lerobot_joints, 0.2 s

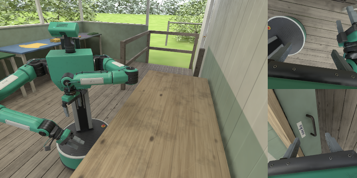R joints 77 35 -102 100 -95 23 90, 600 5 765, 23 74 -64, -38 -53 -75, 70. L joints 94 20 -89 114 95 -91 148, 443 -5 921, -1 0 -100, 80 -60 -1, 110. Torso joints 535. Base. Camera 1298 105 1493, -84 28 -47, 31 95 3
{"right_j1.pos": 76.9, "right_j2.pos": 35.5, "right_j3.pos": -102.0, "right_j4.pos": 99.9, "right_j5.pos": -94.8, "right_j6.pos": 22.8, "right_j7.pos": 89.6, "right_grip.pos": 64, "left_j1.pos": 94.2, "left_j2.pos": 19.6, "left_j3.pos": -88.6, "left_j4.pos": 114.5, "left_j5.pos": 95.0, "left_j6.pos": -90.9, "left_j7.pos": 147.9, "left_grip.pos": 100, "t1.pos": 534.8, "forward.pos": 0.0, "left.pos": 0.0, "turn_left.pos": 0.0}

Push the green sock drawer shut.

{"right_j1.pos": 78.3, "right_j2.pos": 39.5, "right_j3.pos": -101.3, "right_j4.pos": 103.4, "right_j5.pos": -91.9, "right_j6.pos": 24.3, "right_j7.pos": 87.3, "right_grip.pos": 64, "left_j1.pos": 94.2, "left_j2.pos": 19.6, "left_j3.pos": -88.7, "left_j4.pos": 114.4, "left_j5.pos": 95.0, "left_j6.pos": -90.9, "left_j7.pos": 147.9, "left_grip.pos": 100, "t1.pos": 535.0, "forward.pos": 0.0, "left.pos": 0.0, "turn_left.pos": 0.0}
